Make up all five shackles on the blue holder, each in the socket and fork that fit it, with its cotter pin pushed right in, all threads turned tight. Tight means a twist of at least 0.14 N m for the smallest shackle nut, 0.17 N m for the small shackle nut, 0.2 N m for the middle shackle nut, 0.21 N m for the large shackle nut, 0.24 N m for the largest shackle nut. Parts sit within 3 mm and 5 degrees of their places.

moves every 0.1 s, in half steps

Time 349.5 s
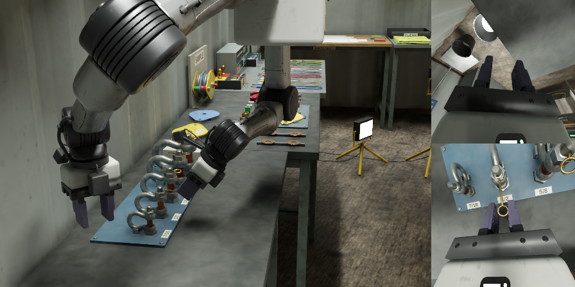C518 R474628559440578514522500598020e538588626 L438608479501600500583499556039e471518418

hold
hold
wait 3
R496500499
R492500498
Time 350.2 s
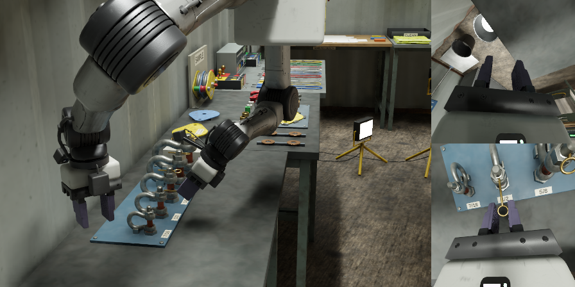C518 R474628559440578514522500598020e538588626 L438608479501600500583499556039e471518418

R488500500
R489500502
R493500503
hold
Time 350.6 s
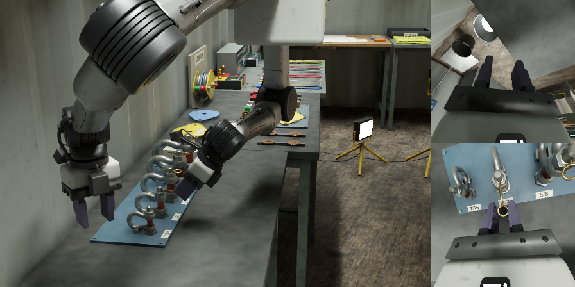C518 R472628559440578514522500598020e537588626 L438608479501600500583499556039e471518418

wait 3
R489500502
R481500504
R474498505
R476498505
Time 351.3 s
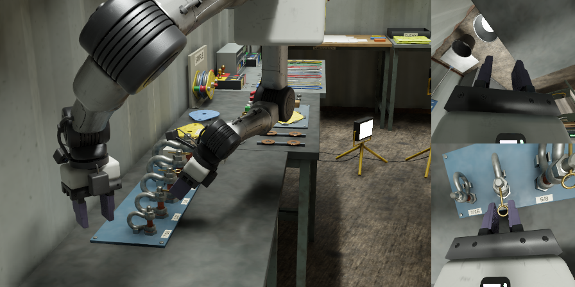C518 R468628560440578514522500598020e535588626 L438608479501600500583499556039e471518418

R474500505e479500504
R476500505
R481500504
R489500504
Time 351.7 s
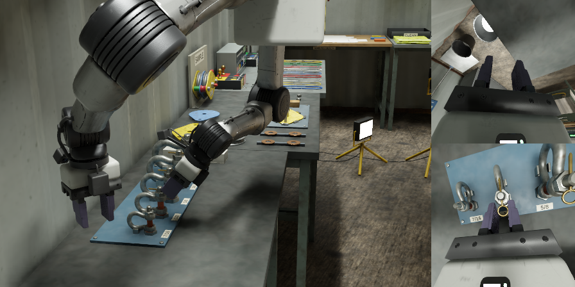C518 R464628561440578514522500598020e531588626 L438608479501600500583499556039e471518418

R494500501
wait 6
R500500500500500500514
hold
hold
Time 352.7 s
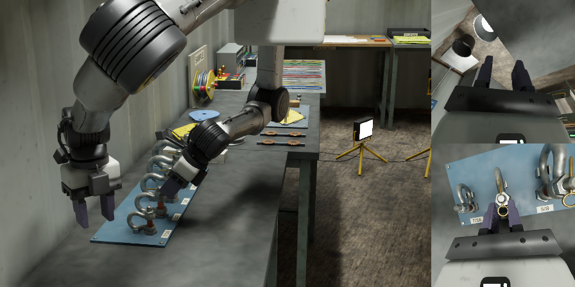C518 R463628561440578514522500598020e531588626 L438608479501600500583499556039e471518418

hold
hold
hold
hold
hold
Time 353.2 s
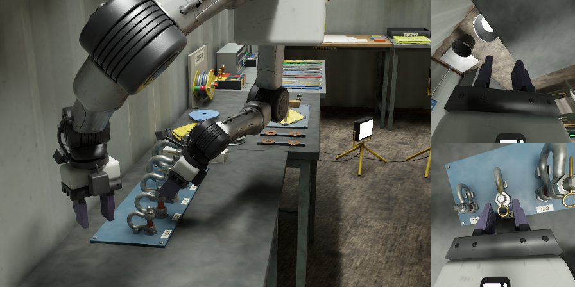C518 R463628561440578514522500598034e531588626 L438608479501600500583499556039e471518418

R506490499
R519472496
R529458506506492499506
R532452531517478497500
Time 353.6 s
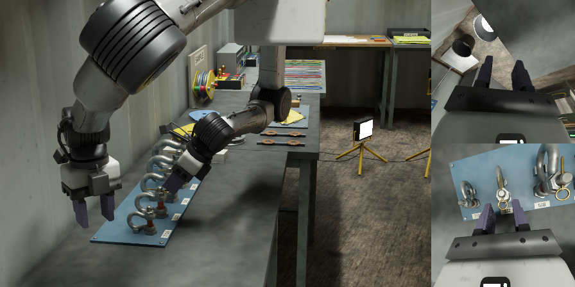C518 R466623561439578514520498598034e533588627 L438608479501600500583499556039e471518418

R520454570533460497500e483484584
R505464607552440494500e460468625
R492470631565428493500e450448647
R492472639569424492500e453430652
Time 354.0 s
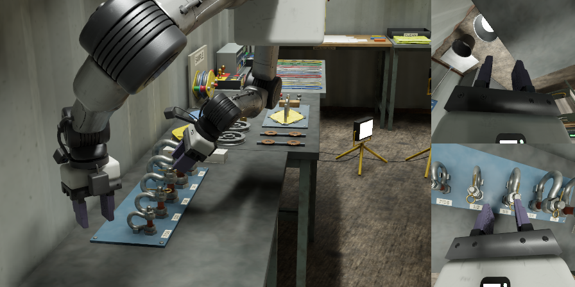C518 R469615581437576515480465592040e527581651 L438608479501600500583499556039e471518418

R492472637569424492500e460416645
R492474637569426492500e468404636
R490472637571426490500e478392626
R493472635573428491500e491384614
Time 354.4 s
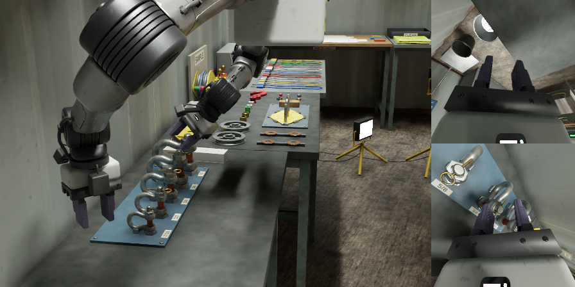C518 R467609610432572517438432540040e520561680 L438608479501600500583499556039e471518418

R493472635573430491500
R493472635574430489500
R492472637574432487500
R492472637576432487500
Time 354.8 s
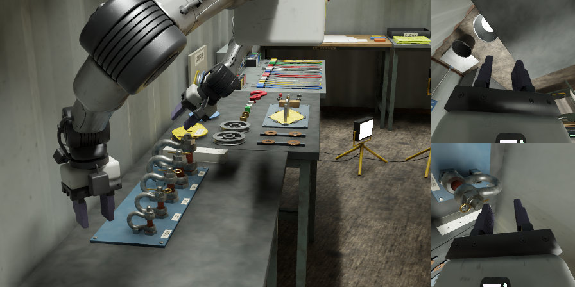C518 R466603639429568519430436467040e524535699 L438608479501600500583499556039e471518418

R493476633576434489500
R494482627572438488500
R495498613566446489500
R497518595557454491500
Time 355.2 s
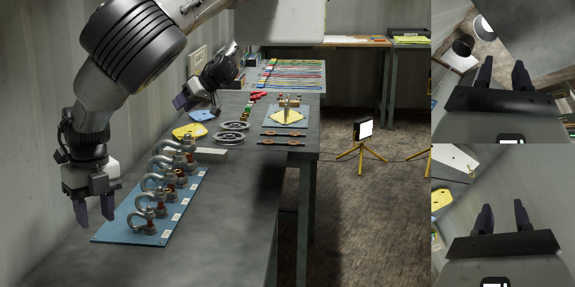C518 R465599663426564520450468419040e534516707 L438608479501600500583499556039e471518418

R497546573544464493500
R497572555532476494500
R497588534521486496500e467544489
R499592514511494498500e460556484
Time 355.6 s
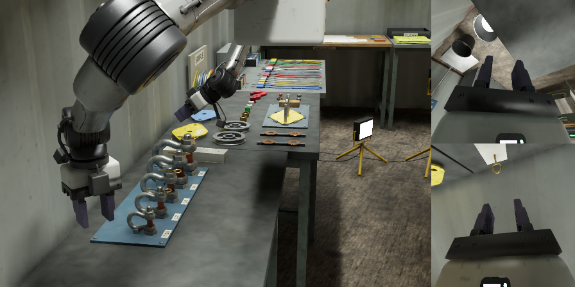C518 R464613679424562521471498404040e532520706 L438608479501600500583499556039e471518418

R499578504
R502556500500500500500
R502530500
hold
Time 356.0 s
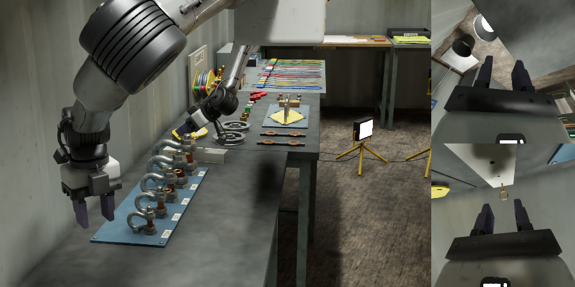C518 R464625679424561522473500404040e527528703 L438608479501600500583499556039e471518418

hold
hold
R500500500
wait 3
R487510503
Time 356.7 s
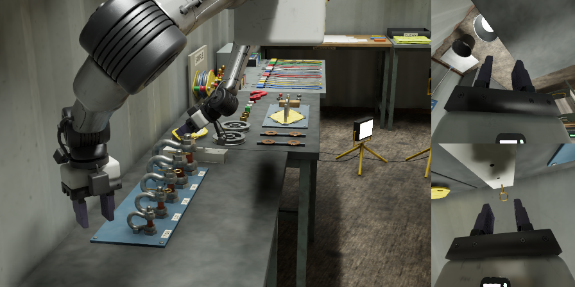C518 R464626679424561522472500404040e527528703 L438608479501600500583499556039e471518418

R474520507
R466526507
R468526508
R474522509
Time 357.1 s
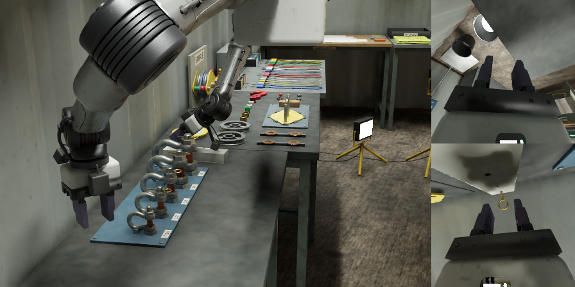C518 R458631681424561522472500404040e523533701 L438608479501600500583499556039e471518418

R480516506
R489508504
hold
hold
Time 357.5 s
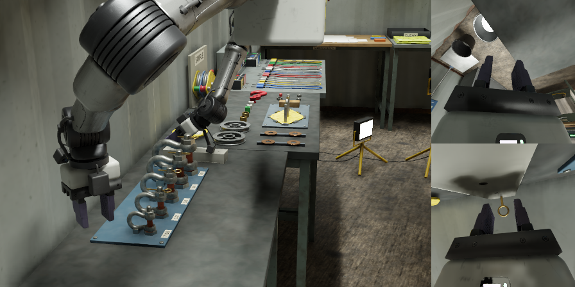C518 R455633682424561522472500404040e522534700 L438608479501600500583499556039e471518418

R500500500500500500460
hold
hold
hold
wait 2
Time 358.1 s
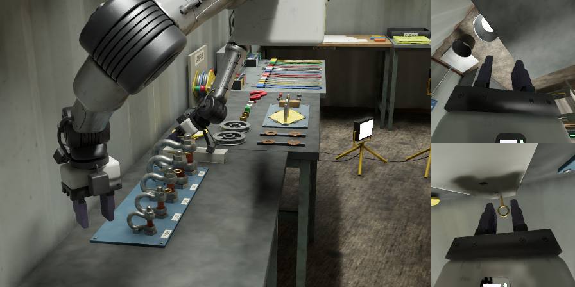C518 R455633681424561522472500404024e522534700 L438608479501600500583499556039e471518418

hold
hold
hold
hold
R500488500
